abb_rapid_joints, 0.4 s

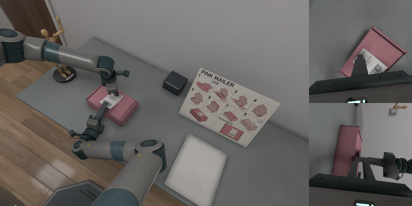R joints 54 5 -123 93 -34 -87 30, 581 108 99, 94 29 -16, 17 -1 99, 18. L joints 71 23 -96 82 65 -70 17, 681 109 91, 17 -1 -98, -73 -67 -12, 0. Torso joints 826. Base. Camera 239 -290 918, 51 19 -84, 48 -87 10
T_ROB_R: MoveAbsJ [54.1,5.0,-122.7,92.5,-33.8,-87.5,30.3], vmax, fine, tool0;
T_ROB_R: g_MoveTo 18.2;
T_ROB_L: MoveAbsJ [70.9,23.3,-95.7,81.9,64.7,-69.8,16.7], vmax, fine, tool0;
T_ROB_L: g_MoveTo 0.0;
Set_torso [826.4];
Set_base [0.0,0.0,0.0];

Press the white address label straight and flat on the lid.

T_ROB_R: MoveAbsJ [54.3,11.5,-123.0,105.9,-37.1,-93.5,25.6], vmax, fine, tool0;
T_ROB_R: g_MoveTo 32.2;
T_ROB_L: MoveAbsJ [71.4,23.8,-95.6,83.5,64.8,-70.5,17.4], vmax, fine, tool0;
T_ROB_L: g_MoveTo 0.1;
